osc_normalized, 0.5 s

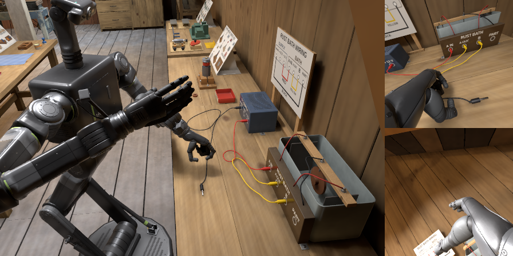R 403 -180 523, 25 96 9, 86 -26 43, 96, tips 15 -12 123, 21 106 124, 4 106 125, -13 107 122, -28 104 102. L 427 62 79, 19 -36 -91, -88 -48 1, 16, tips 17 -25 106, 17 -69 107, 6 -43 74, -10 -40 66, -21 -39 59. Base. Camera 649 -824 840, -23 80 -55, 97 26 -3

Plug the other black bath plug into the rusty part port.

[0.000, 0.001, -0.002, 0.000, 0.000, 0.000, -1.00, 0.000, 0.000, 0.000, 0.000, 0.000, 0.000, 0.000, 0.000, 0.000, 0.000, 0.000, 0.000, 0.000, 0.000, 0.000, 0.016, -0.195, -0.125, 0.022, -0.012, -0.158, 0.66, 0.000, 0.000, 0.000, 0.000, 0.000, 0.000, 0.000, 0.000, 0.000, 0.000, 0.000, 0.000, 0.000, 0.000, 0.000, 0.000, 0.000, 0.000]
